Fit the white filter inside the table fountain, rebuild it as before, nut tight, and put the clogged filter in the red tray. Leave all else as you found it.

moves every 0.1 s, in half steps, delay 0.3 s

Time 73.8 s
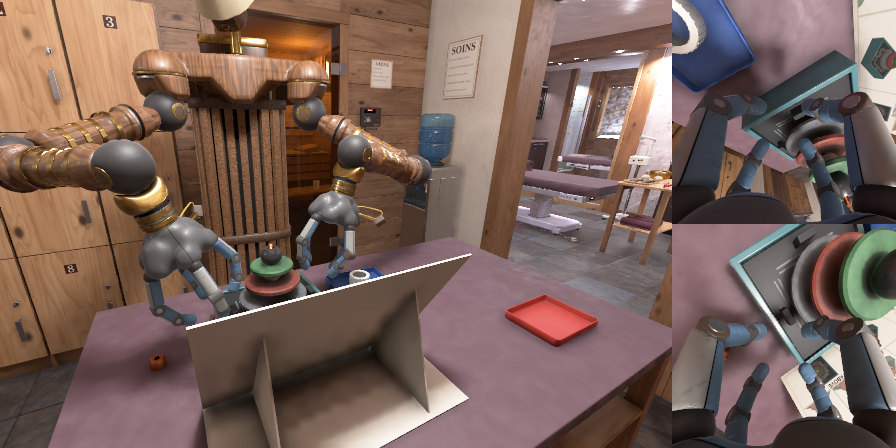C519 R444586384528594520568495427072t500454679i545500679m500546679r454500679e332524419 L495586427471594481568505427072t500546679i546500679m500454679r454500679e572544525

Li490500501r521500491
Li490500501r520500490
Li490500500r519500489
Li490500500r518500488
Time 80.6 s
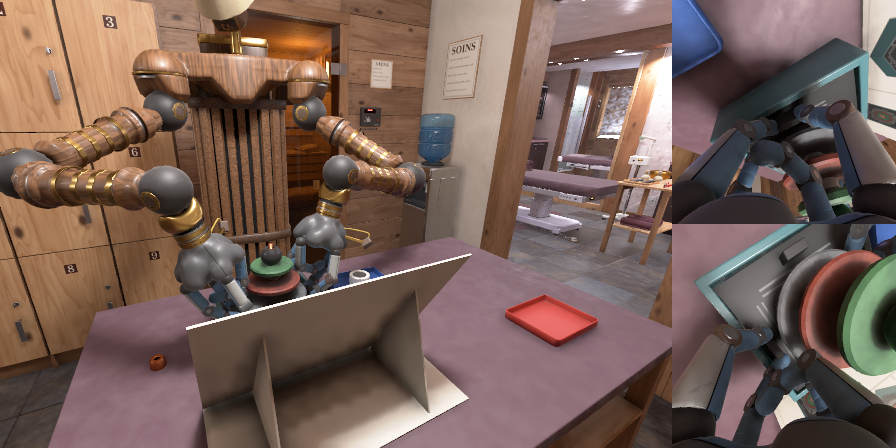C519 R453597394528594519569494427057t500466682i474500614m500543679r489510679e336531420 L486598418471594481569507427055t500532680i510488679m500458679r526500614e565548517

R497472505495498497500r510485497e496492499 L499472504t500472483i493516498
R496470503e501488496 L499468504500500500500t500471482i489516496
R496470503e507484493 L499470504
R496472503 L497476507
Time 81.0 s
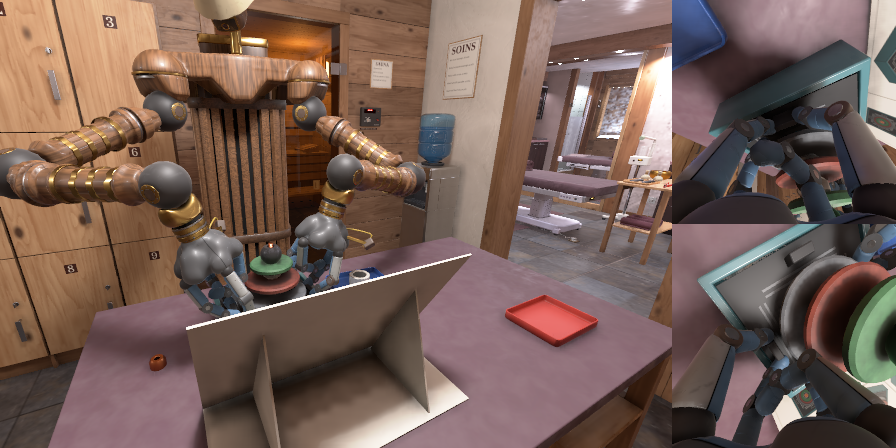C519 R452596394531594513571486431056t500467681i474500614m500543679r487511679e332531421 L487596417468594486571514431051t500528679i514485680m500458679r526500614e564548514

R498480500 L497482507
hold
hold
hold
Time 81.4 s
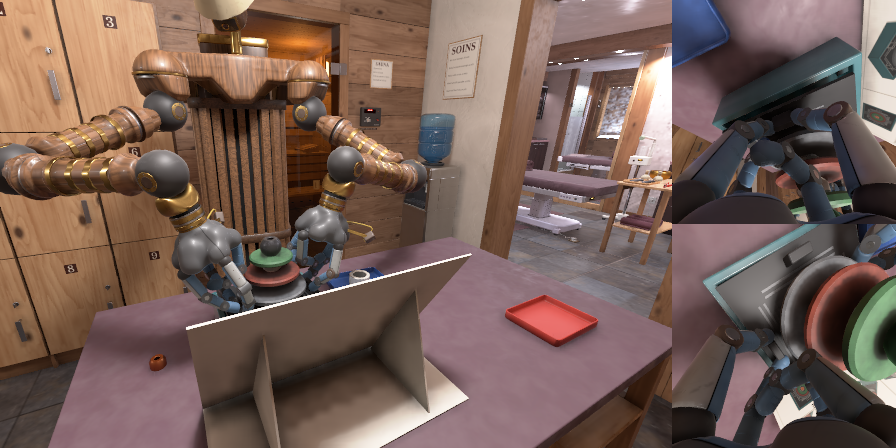C519 R452591394532594513571486431055t500468681i474500614m500543679r487512680e331528421 L487592418468594486571514431049t500526678i513483680m500458679r526500614e565546513

R497482505500502500500 L498480502500502500500
R497468505500504500500 L500468502500504500500
R497450505500504502500 L502450500500504500500e505468481
R499434504502504502500 L502428500500504500500e507458477
R499416504 L502408502500504500500e506454475
